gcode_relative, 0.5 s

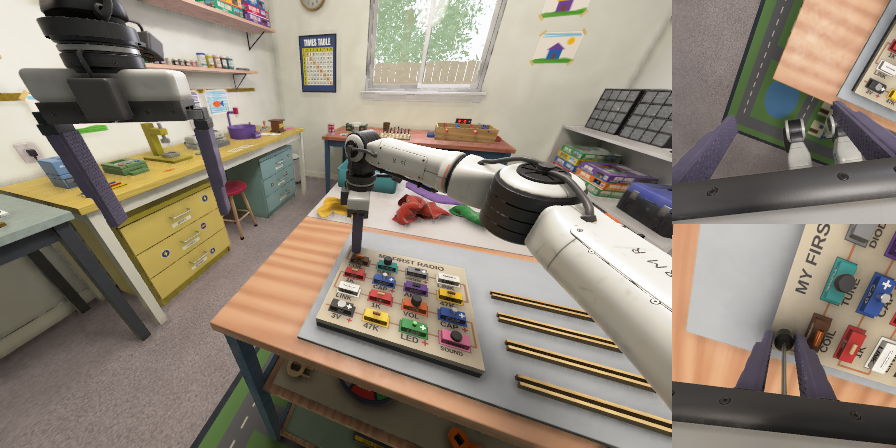R 624 -185 60, 0 0 -100, -93 37 0, 29. L 487 147 277, 0 0 -100, 0 -100 0, 128. Base. Camera 157 -20 430, 83 -19 -53, -22 -97 0

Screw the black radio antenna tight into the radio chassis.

T1 G91 G1 X0.0 Y0.2 Z-0.8 A0.1 B0.1 C61.5 S29.1
